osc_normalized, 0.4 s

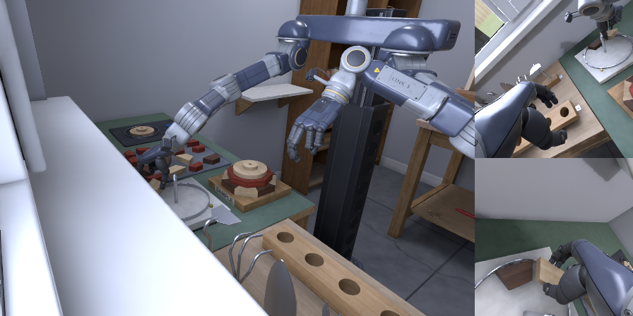R 685 -116 80, 0 0 -100, 66 -75 0, 33, tips 14 23 124, 24 72 125, 7 72 125, -10 43 56, -22 42 51. L 409 189 233, 0 0 -100, -100 0 0, 52, tips 15 -14 124, 24 -80 125, 7 -80 125, -10 -40 66, -22 -39 60. Base. Camera 963 642 533, -55 -72 -42, -81 59 4

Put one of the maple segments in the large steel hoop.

[0.002, 0.002, -0.119, 0.000, 0.000, 0.000, 0.60, 0.000, 0.000, 0.000, 0.000, 0.000, 0.000, 0.000, 0.000, 0.000, 0.000, 0.000, 0.000, 0.000, 0.000, 0.000, 0.000, 0.000, 0.000, 0.000, 0.000, 0.000, -0.07, 0.000, 0.000, 0.000, 0.000, 0.000, 0.000, 0.000, 0.000, 0.000, 0.000, 0.000, 0.000, 0.000, 0.000, 0.000, 0.000, 0.000, 0.000]
